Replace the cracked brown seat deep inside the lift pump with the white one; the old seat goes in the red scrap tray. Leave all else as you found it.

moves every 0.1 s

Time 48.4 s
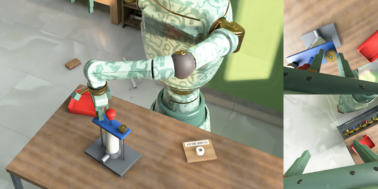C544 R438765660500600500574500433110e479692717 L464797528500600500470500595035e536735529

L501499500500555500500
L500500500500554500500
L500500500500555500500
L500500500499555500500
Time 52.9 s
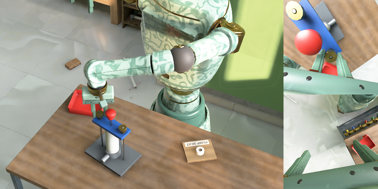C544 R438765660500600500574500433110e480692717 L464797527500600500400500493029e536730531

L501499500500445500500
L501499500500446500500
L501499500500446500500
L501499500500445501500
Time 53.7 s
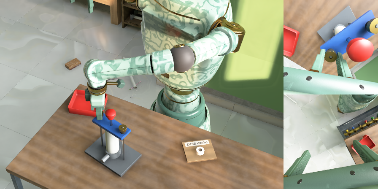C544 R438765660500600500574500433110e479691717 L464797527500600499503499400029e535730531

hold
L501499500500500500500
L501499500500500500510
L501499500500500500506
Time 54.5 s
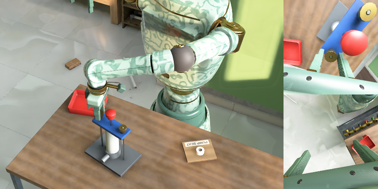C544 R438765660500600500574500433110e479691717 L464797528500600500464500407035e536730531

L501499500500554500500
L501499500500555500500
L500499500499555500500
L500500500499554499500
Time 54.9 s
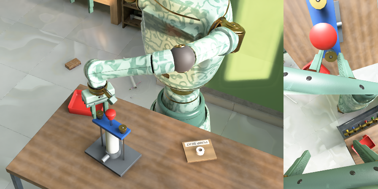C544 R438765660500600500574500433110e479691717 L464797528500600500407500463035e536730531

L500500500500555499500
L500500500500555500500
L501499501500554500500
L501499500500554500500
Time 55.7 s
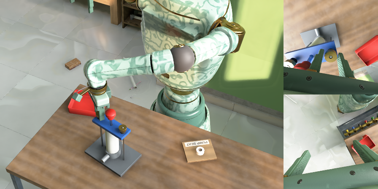C544 R438765660500600500574500433110e479691717 L464797527500600499470501595035e535730531

L501499501500555500500
L500500501500555500500
L500500500500555499500
L500499500500554499500
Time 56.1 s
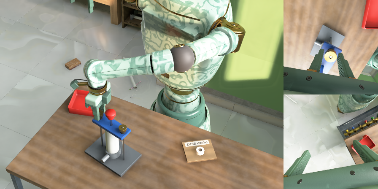C544 R438765660500600500574500433110e479691717 L464797528500600500550500587035e535730531

L500499500500555500500
L501499500500554500500
L501500500500555500500
L500500500500555500500
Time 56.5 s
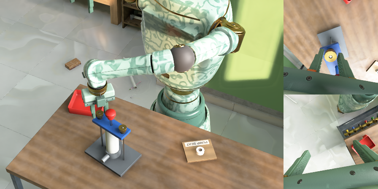C544 R438765660500600500574500433110e479691717 L464797527500600500597500523035e535730531

L500500501500555500500
L501499501499555500500
L501499500499555500500
L500499500500554499500
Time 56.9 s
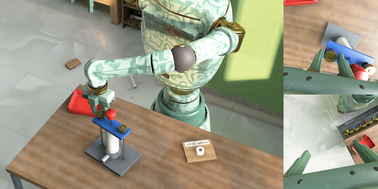C544 R438765660500600500574500433110e479691717 L464796528500600499583500444035e536730531

L500500500500551499500
L500500500500534500500
L501500500
L501500500500502500500
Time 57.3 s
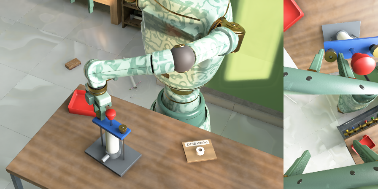C544 R438765660500600500574500433110e479691717 L464797528500600500554500416035e536730531

hold
hold
L500499501500499500490
hold
L501499500500500500500
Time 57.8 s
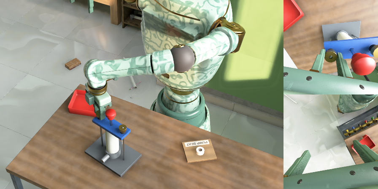C544 R438765660500600500574500433110e479691717 L464797528500600500554500416029e535730531

hold
L500499500500498500495
L500499500500480500500
L500499501500458500500
L500499501500448500500
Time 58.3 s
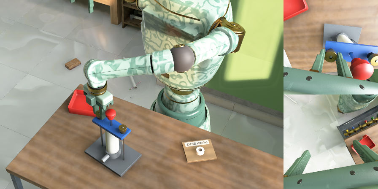C544 R438765660500600500574500433110e479691717 L464797528500600500577500436029e535730531

L500499501500445500500
L500499501500445501500
L500499501500446501500
L500499501500446501500
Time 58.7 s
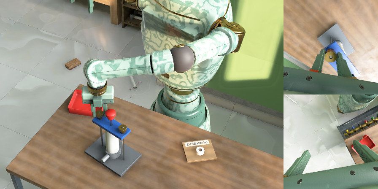C544 R438765660500600500574500433110e479691717 L464797528500600499599500513029e535730531

L500499501500445501500
L500499501500446501500
L500499500500446501500e499497501
L500499500500445501500
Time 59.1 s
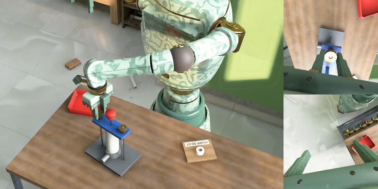C544 R438765660500600500574500433110e480692717 L464797528500600500557500582029e535730532

L500499500500446501500
L500499500500446501500
L500499500500445501500
L500499500500445500500
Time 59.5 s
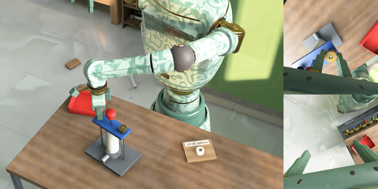C544 R438765660500600500574500433110e480692717 L464797527500600500479500598029e535730532

L500499500500445500500
L500499500500446501500
L500499500500446501500
L500499500500446500500
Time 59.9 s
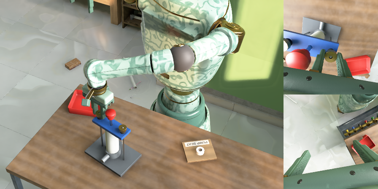C544 R438765660500600500574500433110e480692717 L464797527500600500420500560029e535730532

L500499500500445500500
L500499500500445501500
L500499500500444501500
L500499500500445501500
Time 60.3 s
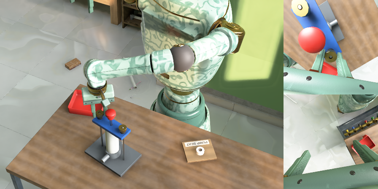C544 R438765660500600500574500433110e480692717 L464797527500600500404500472029e535730532

L500499500500446501500
L500499500500445501500
L500499500500444501500
L500499500500445501500
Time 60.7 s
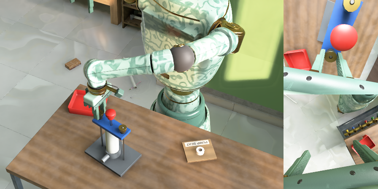C544 R438765660500600500574500433110e480692717 L464796527500600500455500411029e535730531

L500499500500448501500
L500499500500466500500
L500499500500487500500
hold
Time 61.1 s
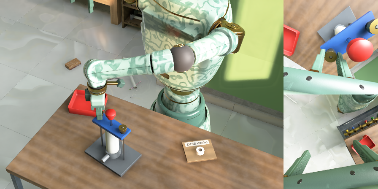C544 R438765660500600500574500433110e480692717 L464796528500600500504500400029e535730531

hold
L500499500500500500510
L500499500500500500506
hold
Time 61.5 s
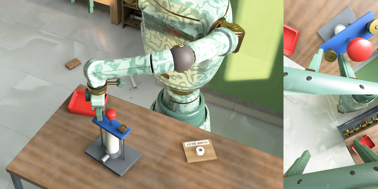C544 R438765660500600500574500433110e480692717 L464796527500600500505500400039e535730531

hold
L501499501500503500500
L501499501500521500500
L500500500500542500500
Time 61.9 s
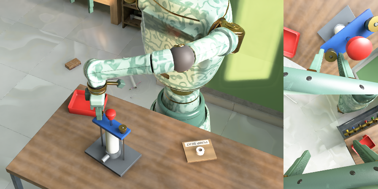C544 R438765660500600500574500433110e480692717 L464796528500600500492500400035e535730531

L500500500500552500500
L500500500500554500500
L500499500499555500500
L501499500499555500500
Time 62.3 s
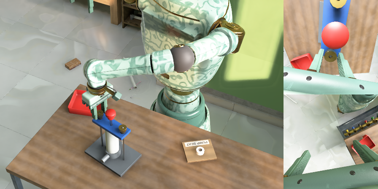C544 R438765660500600500574500433110e480692717 L464796527500600500423500437035e535730531

L501500500500555500500
L500500500500555500500
L500500500500554500500
L500499501499555500500
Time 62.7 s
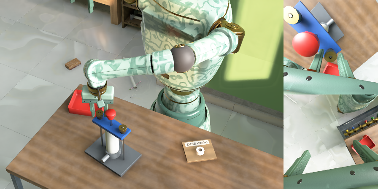C544 R438765660500600500574500433110e480692717 L464796527500600500401500513035e535730531

L501499501499555500500
L501499500500555499500
L500500500500555499500
L500500500500555500500
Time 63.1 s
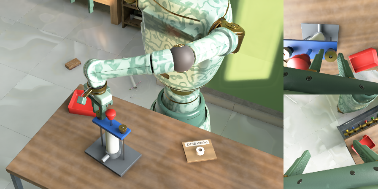C544 R438765660500600500574500433110e480692717 L464796528500600500442500582035e535730531

L500499500500555500500
L501499500500554500500
L501500500500554500500
L500500500500555500500
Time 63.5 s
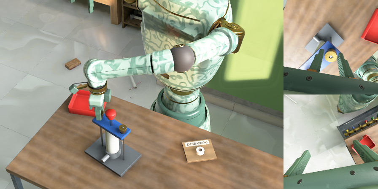C544 R438765660500600500574500433110e480692717 L464796528500600500510500599035e535730531

L500500500500555500500
L500499501500554500500
L501499501499554500500
L501499500499555500500
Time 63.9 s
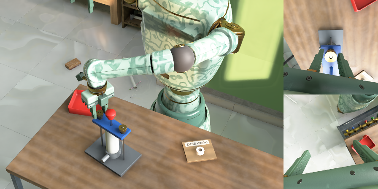C544 R438765660500600500574500433110e480692717 L464796528500600500586500551035e535730531

L500500500500555499500
L500500500500554499500
L500500500500554500500
L501499500500554500500
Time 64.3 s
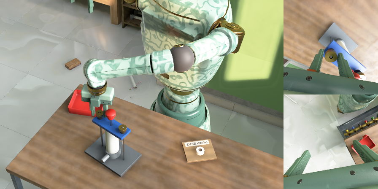C544 R438765660500600500574500433110e480692717 L464796528500600500598500482035e535730531

L501499500500555500500
L501499500500552500500e498496502
L500500501500533500500
L500499501499512500500
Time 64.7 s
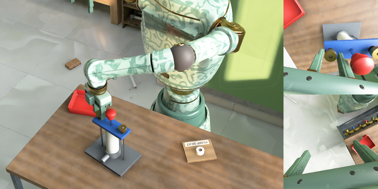C544 R438765660500600499574500433110e479691717 L464796528499600500556500417035e535729532

hold
L500499500500500500500
hold
L501500500500500500490
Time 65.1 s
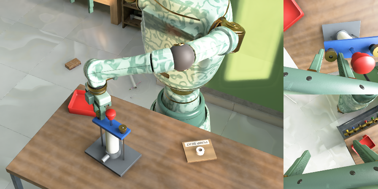C544 R438765660500600500574500433110e479691717 L464796528500600500554500416035e535729532

L501500500
hold
hold
L500500500500498500495
L500500500500480500500
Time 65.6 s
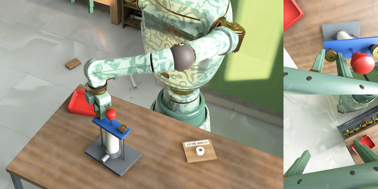C544 R438765660500600500574500433110e479691717 L464796527500600500555500416029e535729532

L500500500500458500500
L500500500500448500500
L500500500500445500500
L500500500500445501500
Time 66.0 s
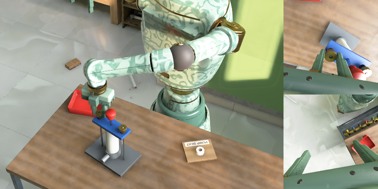C544 R438765660500600500574500433110e479691717 L464796527500600499596499473029e535729532

L500500500500446501500
L500500500501446501500
L500500500500445501500
L500500500500446501500
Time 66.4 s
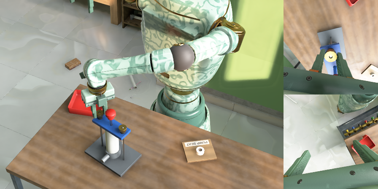C544 R438765660500600500574500433110e479691717 L464796527500600500590500543029e535729532

L500500500500446501500
L500500500500445501500e499497501
L500500500500445500500
L500500500500445500500
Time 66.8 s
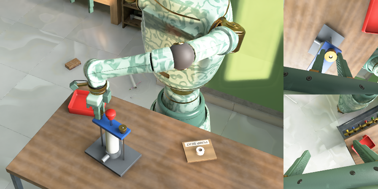C544 R438765660500600500574500433110e479691717 L464796528500600500530500595029e535728532

L500500500500445501500
L500500500500445501500
L500500500500445500500
L500500500500446500500
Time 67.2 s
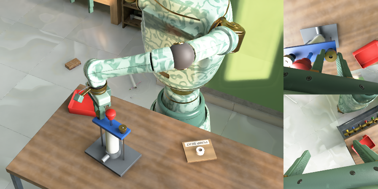C544 R438765660500600500574500433110e479691717 L464796528500600500442500581029e535728532

L500500500500446500500
L500499500500446500500
L500499500500445501500
L500499500500445501500
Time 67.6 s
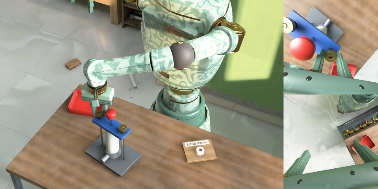C544 R438765660500600500574500433110e479691717 L464796528500600500401500513029e535728532

L500499500500445501500
L500500500500445501500
L500500500500445501500
L500500500500445501500e499496502
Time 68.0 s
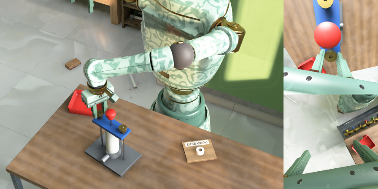C544 R438765660500600500574500433110e479691717 L464796528500600500423500436029e535728533

L500500500500446501500
L500499500500446500500
L500499500500448500500
L500500500500466501500
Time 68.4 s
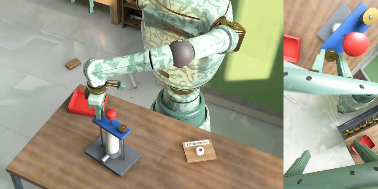C544 R438765660500600500574500433110e479691717 L464796528500600499493500400029e535726534

L500500500500487501500
L500500500500498500500
hold
hold
L500500500500500500510
L500500500500500500506
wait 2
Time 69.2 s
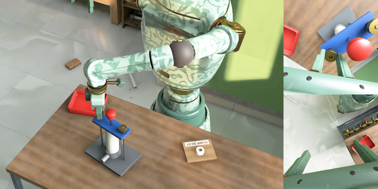C544 R438765660500600500574500433110e479691717 L464796528500600500504500400029e535726533

hold
hold
L500499500500502500500
L501499500500520500500
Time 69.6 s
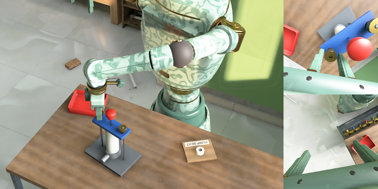C544 R438765660500600500574500433110e479691717 L464796527500600500504500400035e535727533

L501499501500541500500
L501500501500552500500
L500500500500554500500
L500500500500555500500
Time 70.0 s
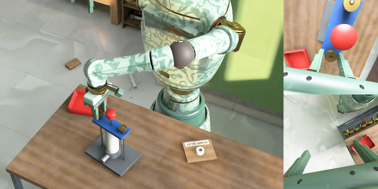C544 R438765660500600500574500433110e479691717 L464796528500600500438500422035e535727533

L500499500499554500500
L501499500499553500500
L501499500500554499500
L500500500500554499500
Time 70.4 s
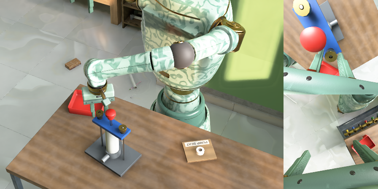C544 R438765660500600500574500433110e479691717 L464796527500600500400500491035e535727533

L500500500500555500500
L500500500500555500500
L501499500499553500500
L500499501499554500500
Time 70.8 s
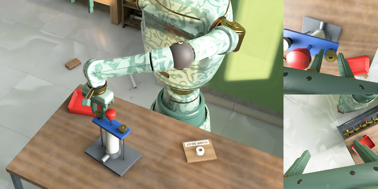C544 R438765660500600500574500433110e479691717 L464796527500600500425500566035e535728533

L500499500500555500500
L500500500500554500500
L501500500500554500500
L501499501500554500500
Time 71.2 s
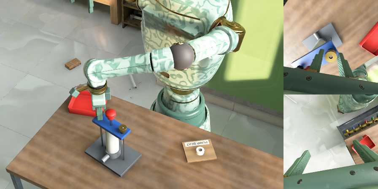C544 R438765660500600500574500433110e479691717 L464796527500600500497500600035e535728532

L500499501500552500500
L500500500500534500500
hold
hold
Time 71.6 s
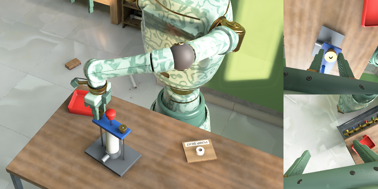C544 R438765660500600500574500433110e479691717 L464796527500600500546500589035e535728532

L501499500500500500500
hold
hold
L500500501500500500490
hold
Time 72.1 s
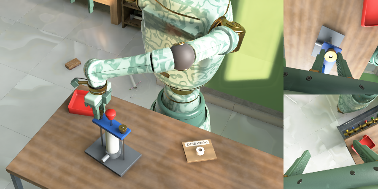C544 R438765660500600500574500433110e479691717 L464796527500600500546500589029e535728532

hold
hold
L500500500500497500495
L500499500500479500500
L500499500500459500500
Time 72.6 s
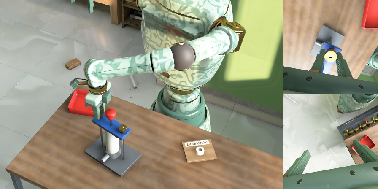C544 R438765660500600500574500433110e479691717 L464796527500600500534500594029e535728532

L500499500500449500500
L500499500500446500500
L500499500500446500500
L500499500500446500500
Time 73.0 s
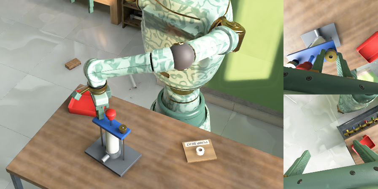C544 R438765660500600500574500433110e479691717 L464796528500600500458500591029e535728532

L500499500500445500500
L500499500500445501500
L500499500500446501500e500496501
L500499500500446501500
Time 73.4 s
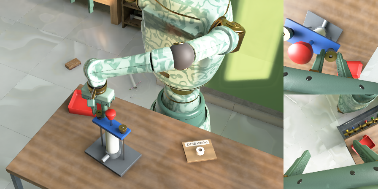C544 R438765660500600500574500433110e479691717 L464796528500600500405500531029e535728533

L500499500500446500500
L500499500500446501500
L500499500500446501500
L500499500500445501500
